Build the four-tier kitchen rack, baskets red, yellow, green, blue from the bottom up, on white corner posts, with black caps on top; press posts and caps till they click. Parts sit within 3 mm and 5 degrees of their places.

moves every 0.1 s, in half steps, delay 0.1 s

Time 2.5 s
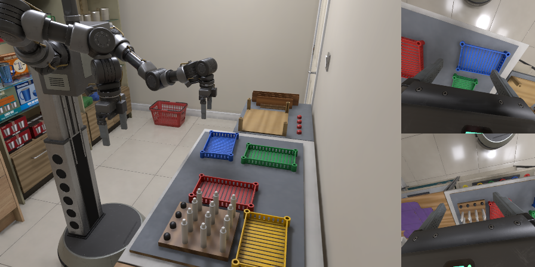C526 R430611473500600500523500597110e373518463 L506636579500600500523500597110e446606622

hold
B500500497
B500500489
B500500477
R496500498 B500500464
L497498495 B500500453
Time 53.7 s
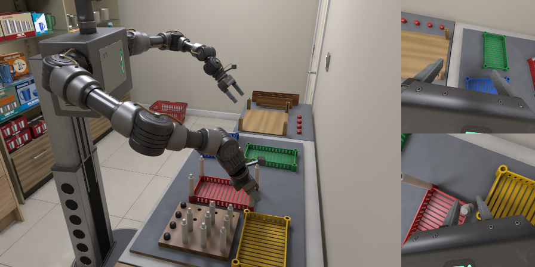C526 R548674474546587518536500407038e467588433 L550635628565571473462500408110e461571690

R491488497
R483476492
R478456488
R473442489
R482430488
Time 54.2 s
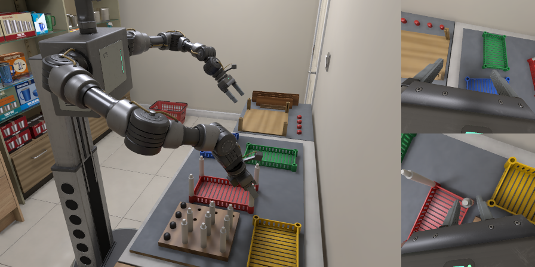C526 R545667473546587518536500407038e465585429 L550635628565571473462500408110e461571690

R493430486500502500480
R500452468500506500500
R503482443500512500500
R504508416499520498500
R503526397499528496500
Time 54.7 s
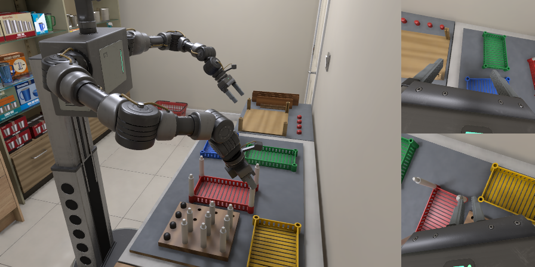C526 R544655464548586515530500405018e461577422 L550635628565571473462500408110e461571690

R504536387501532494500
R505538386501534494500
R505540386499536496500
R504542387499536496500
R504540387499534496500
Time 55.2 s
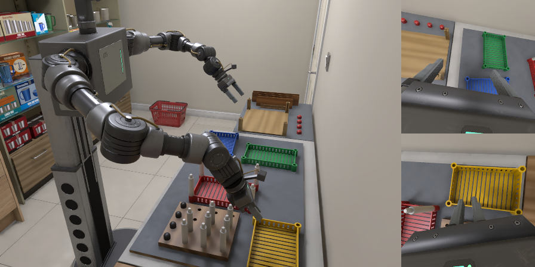C526 R545665434554584500501500400018e454582416 L550635628565571473462500408110e461571690

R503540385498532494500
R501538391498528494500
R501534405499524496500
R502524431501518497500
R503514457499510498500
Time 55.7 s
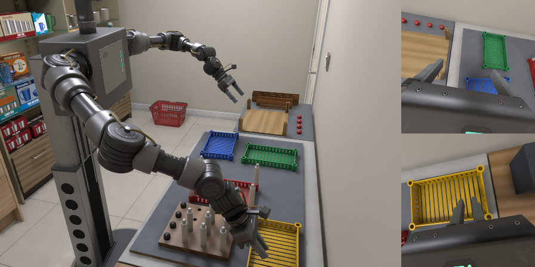C526 R546675407555582486476500403018e451589416 L550635628565571473462500408110e461571690

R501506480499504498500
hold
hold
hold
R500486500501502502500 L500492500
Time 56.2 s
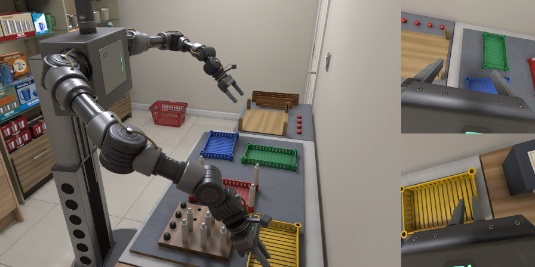C526 R546676403555582485473500404018e452591417 L550635628565571473462500408110e461571690

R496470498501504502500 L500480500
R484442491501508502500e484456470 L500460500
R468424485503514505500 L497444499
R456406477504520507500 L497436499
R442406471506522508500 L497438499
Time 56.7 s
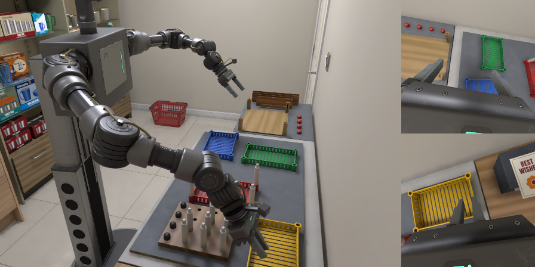C526 R542663401552583482466501406018e449583412 L550626628565571473462500408110e461569691

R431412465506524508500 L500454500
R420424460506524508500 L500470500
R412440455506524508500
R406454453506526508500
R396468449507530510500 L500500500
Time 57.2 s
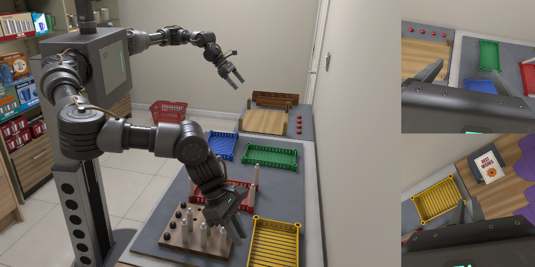C526 R523644392542587476447502415018e436571401 L550617628565571473462500408110e461565691

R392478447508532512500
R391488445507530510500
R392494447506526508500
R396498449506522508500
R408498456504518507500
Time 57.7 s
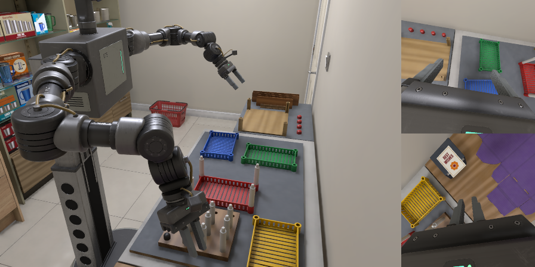C526 R496639378529591472427502431018e418567393 L550617628565571473462500408110e461565691

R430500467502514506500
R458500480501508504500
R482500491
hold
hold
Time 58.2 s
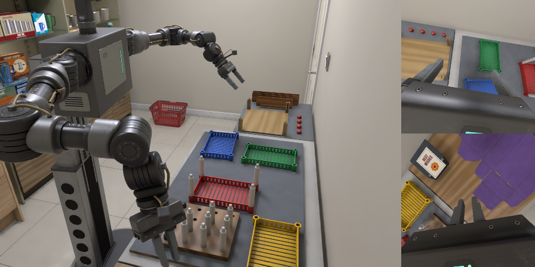C526 R483639372523593471422500438018e408566390 L550617628565571473462500408110e461565691

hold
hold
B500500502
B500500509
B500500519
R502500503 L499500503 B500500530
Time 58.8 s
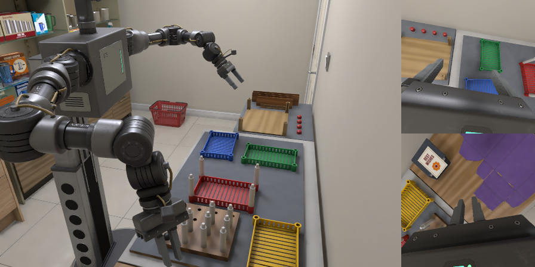C526 R486639373524593471423500436018e409566390 L548617630566571474463500407110e460565692

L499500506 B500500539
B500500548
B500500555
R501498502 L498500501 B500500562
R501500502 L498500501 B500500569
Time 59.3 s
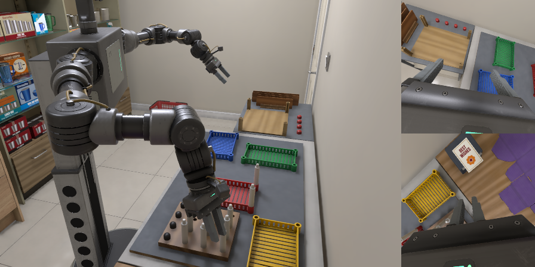C526 R514639393528593475435500424018e434566397 L532617657569571485479500402110e437565702

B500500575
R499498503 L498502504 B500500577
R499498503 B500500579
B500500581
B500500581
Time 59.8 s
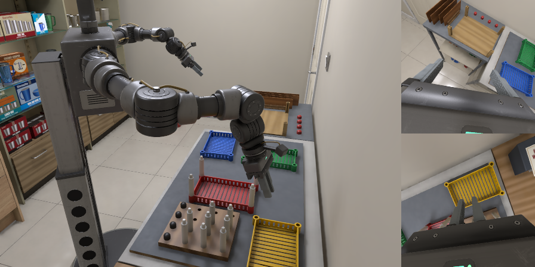C526 R554639438534593484459500409018e474566417 L496617696570571506508500400110e393565712

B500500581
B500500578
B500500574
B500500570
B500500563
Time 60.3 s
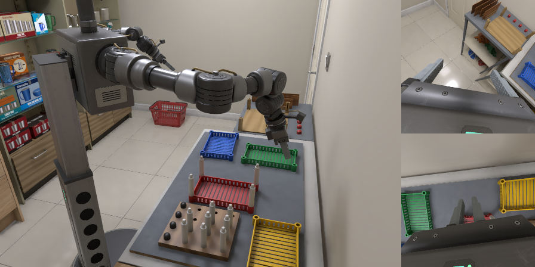C526 R579639492537593495487500401018e509566450 L449617722566571526536500407110e345565708

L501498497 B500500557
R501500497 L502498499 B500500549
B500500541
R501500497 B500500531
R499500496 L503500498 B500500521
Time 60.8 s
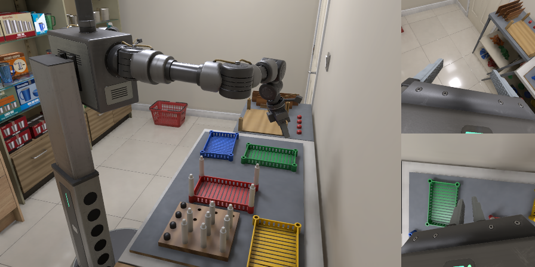C526 R586639530537593502506500400018e527566478 L415617732560571538553500415110e314565697

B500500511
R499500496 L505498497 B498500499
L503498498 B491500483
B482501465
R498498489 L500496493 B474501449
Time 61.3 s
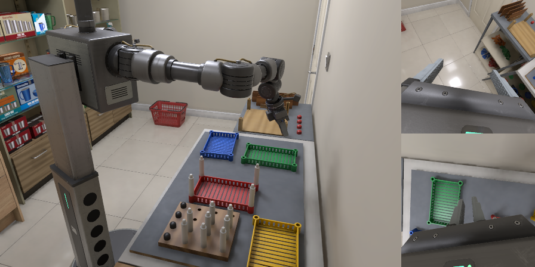C526 R585639528537593501506499400018e527566479 L415618731560571537553500415110e310565694

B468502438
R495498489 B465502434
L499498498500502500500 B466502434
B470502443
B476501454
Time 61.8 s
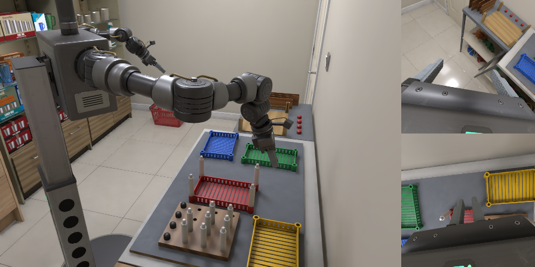C526 R560639468537593493482500402018e495566437 L443616705567571522531500405110e332565696

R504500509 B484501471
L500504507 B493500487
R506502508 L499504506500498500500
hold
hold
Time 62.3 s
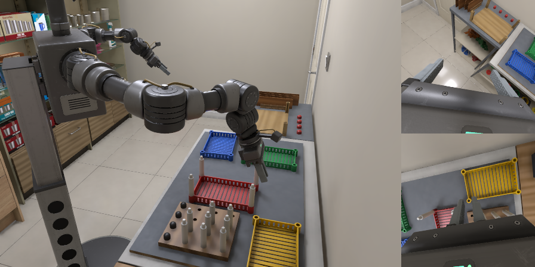C526 R551639453536593491475500403018e479566422 L450617697568571518525500403110e341565695

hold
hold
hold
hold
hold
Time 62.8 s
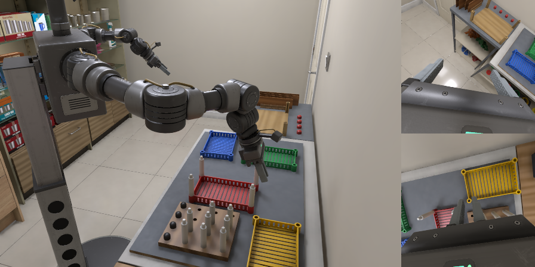C526 R550639452536593491475500403018e479566422 L450617697569571518525500403110e341565695

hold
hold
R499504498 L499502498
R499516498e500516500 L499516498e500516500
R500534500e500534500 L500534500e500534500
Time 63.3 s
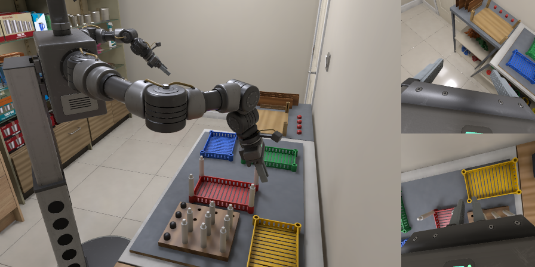C526 R551640452536593490475500403018e479566422 L450617697569571518525500403110e341565695

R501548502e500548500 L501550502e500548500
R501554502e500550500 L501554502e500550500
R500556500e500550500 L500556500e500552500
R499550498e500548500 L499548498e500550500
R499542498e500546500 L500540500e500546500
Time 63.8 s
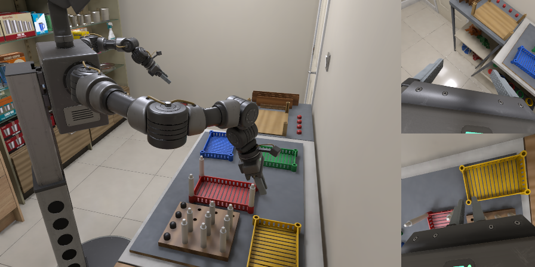C526 R551653453536593490475500403018e480577422 L450631697568571518525500403110e341576695

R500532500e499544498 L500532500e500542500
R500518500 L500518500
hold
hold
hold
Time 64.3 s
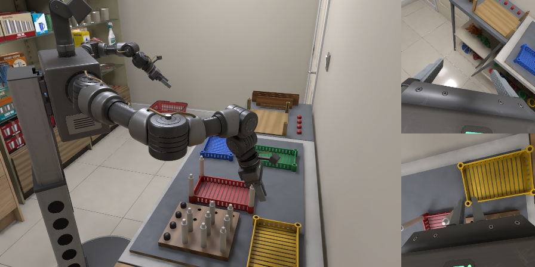C526 R551658452536593490475500403018e479585422 L450636697569571518525500403110e341584695

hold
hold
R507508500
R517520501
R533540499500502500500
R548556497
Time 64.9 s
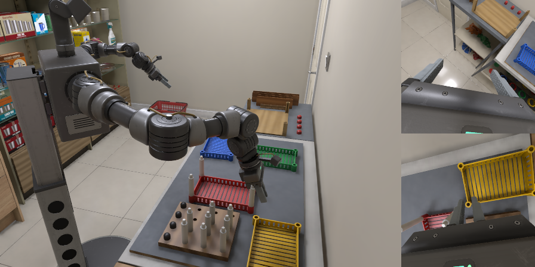C526 R552660452536593490475500403018e480585423 L450636697568571518525500403110e341584695

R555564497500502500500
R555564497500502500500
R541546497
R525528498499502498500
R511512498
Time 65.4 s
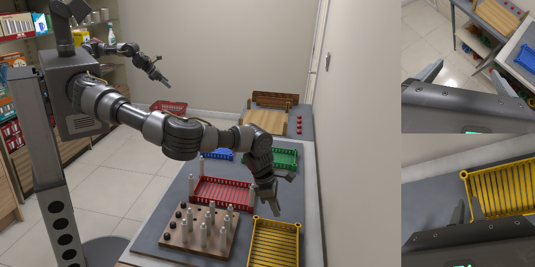C526 R565675452535593490473500404018e488592433 L450636697568571518525500403110e341584695

hold
hold
hold
R500512500
R500526500
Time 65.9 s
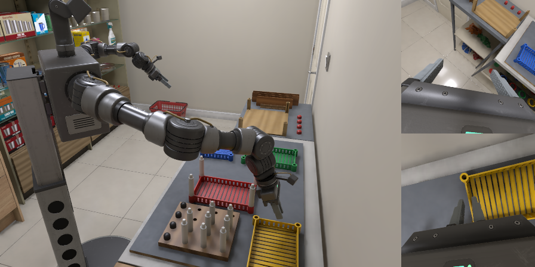C526 R566676451536593489473500404018e488593435 L450636697568571518525500403110e341584695

R500538500
R500544500
R500542500
R499532498
R500516500
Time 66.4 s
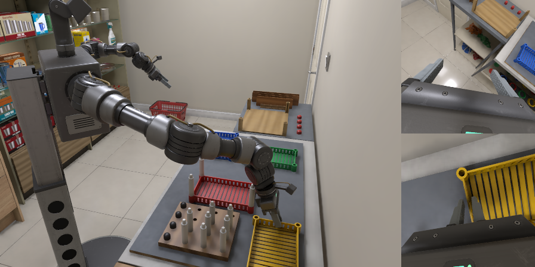C526 R566686452536593489473500404018e489597437 L450636697568571518525500403110e341584695

hold
R500500500
R500500500502500499482
hold
R500500500500500500500
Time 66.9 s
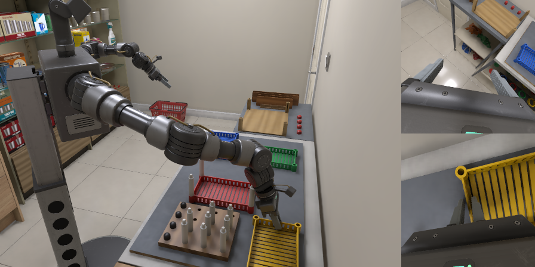C526 R566688452536593490473500404010e489599438 L450636697568571518525500403110e341584695

hold
R500496500
R500486500
R500470500
R499446498
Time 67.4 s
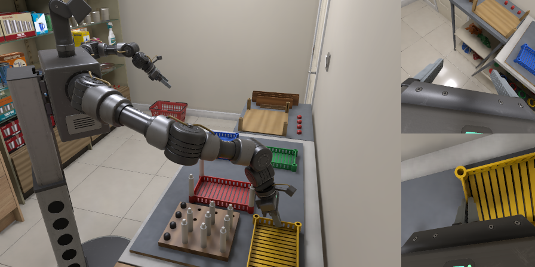C526 R566686452536593490473500404003e489598437 L450636697568571518525500403110e341584695

R497428499
R498412501
R498410504
R493416514
R485424527498498501500
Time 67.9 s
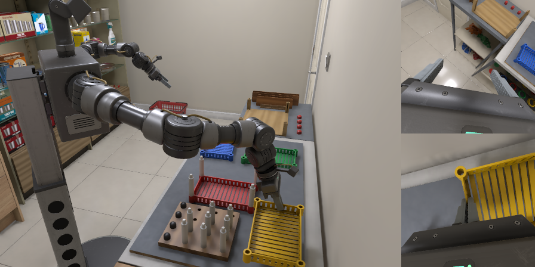C526 R566666452536593490473500404003e488590433 L450636697568571518525500403110e341584695

R477440542498486501500
R472450555500474500500
R465456567500466500500e494478487
R459458576500464500500
R456458582498462501500
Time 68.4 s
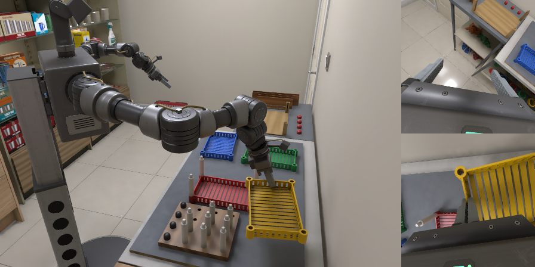C526 R559652465538592497491500400003e486584430 L450636697568571518525500403110e341584695

R456458585498460501500e503468505 Le500502500
R456460585499460503500e506456508 Le498502501
R456460585501460502500e505454511
R453460584500462500500e508460516 Le500494500
R457462577500468500500e509464518
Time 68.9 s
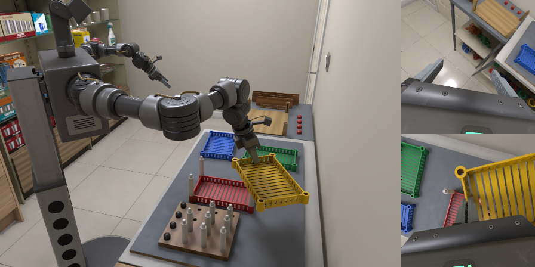C526 R548642486536593510526500403003e487576431 L450637697568571518525500403110e341585695

R468470560498476501500e509466518
R480484538498486501500e507480514
R491490518e504488509
R497496507500498500500
hold
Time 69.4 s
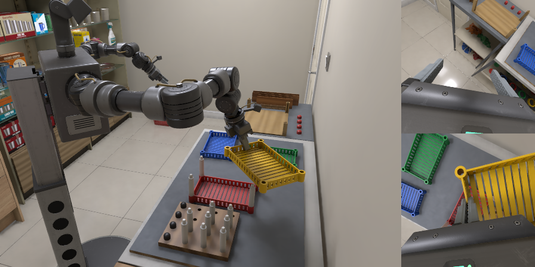C526 R541636498534593515540500408003e489569435 L450636697568571518525500403110e341584695

hold
R499498498
hold
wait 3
B500500497
B500500489
